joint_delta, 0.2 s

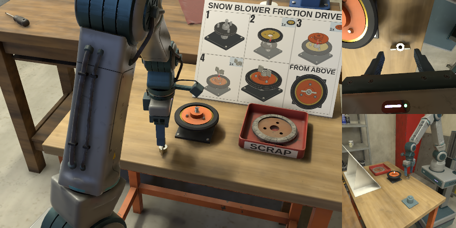R joints 15 16 28 123 -10 43 -92, 452 72 63, 0 1 -100, -93 -37 0, 64. Torso joints 458. Camera -225 -336 718, 69 39 -60, 48 -88 -2

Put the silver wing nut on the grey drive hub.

R492518490513486471520500
